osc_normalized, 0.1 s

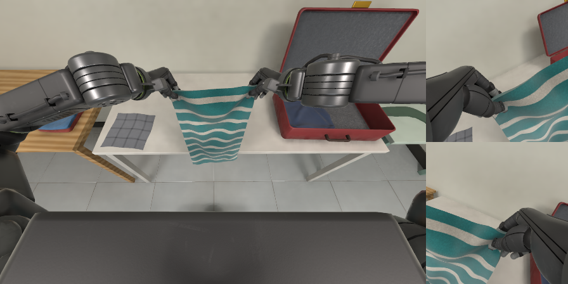R 447 -103 1241, 16 42 -89, 98 -1 18, 0, tips 13 39 105, 20 47 107, 1 45 107, -11 38 102, -23 40 92. L 449 102 1240, 16 -38 -91, -99 0 -17, 0, tips 13 -31 106, 18 -42 106, 3 -45 107, -11 -38 102, -24 -40 92. Base. Head 0 60. Camera 120 0 1542, 50 0 -87, 0 -100 0

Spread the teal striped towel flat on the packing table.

[0.006, 0.000, -0.049, 0.000, 0.000, 0.000, 1.00, 0.000, 0.000, 0.000, 0.000, 0.000, 0.000, 0.000, 0.000, 0.000, 0.000, 0.000, 0.000, 0.000, 0.000, 0.000, 0.005, 0.000, -0.052, 0.000, 0.000, 0.000, 1.00, 0.000, 0.000, 0.000, 0.000, 0.000, 0.000, 0.000, 0.000, 0.000, 0.000, 0.000, 0.000, 0.000, 0.000, 0.000, 0.000, 0.000, 0.000, 0.000, 0.000]
